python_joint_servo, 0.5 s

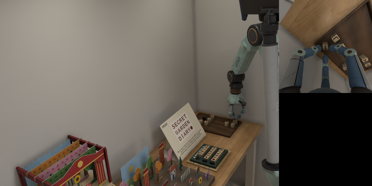R joints 8 35 107 2 31 -59, 465 -67 58, 0 0 -100, 64 77 0, 27, tips 0 -22 147, 19 11 147, -19 11 147. Torso joints 287. Base. Camera -822 1017 943, 86 -33 -39, -40 -91 -10
arm.servo_j([0.135, 0.611, 1.861, 0.029, 0.543, -1.032])
arm.gripper.move(0.027)
arm.move_thumb(0.000, -0.022, 0.147)
arm.move_index(0.019, 0.011, 0.147)
arm.move_middle(-0.019, 0.011, 0.147)
torso.move(0.287)
base.move(0.000, 0.000, 0.000)

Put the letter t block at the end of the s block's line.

arm.servo_j([0.133, 0.603, 1.858, 0.038, 0.559, -0.638])
arm.gripper.move(0.028)
arm.move_middle(-0.020, 0.011, 0.147)
